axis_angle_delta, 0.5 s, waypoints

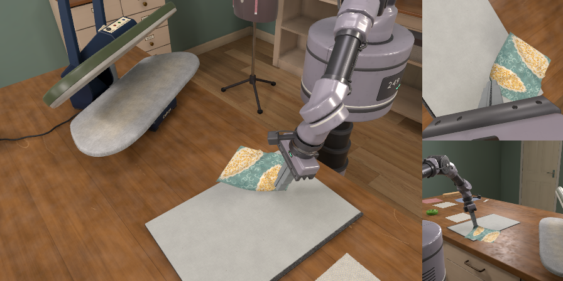R 201 -593 46, -25 -10 -96, -90 38 19, 2. Camera 584 -1089 711, -62 45 -64, 62 78 -5

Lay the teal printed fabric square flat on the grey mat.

position: 8.6 -5.7 -0.4; rotation: -0.35 -0.94 -0.02 20.4; gripper: 0.0
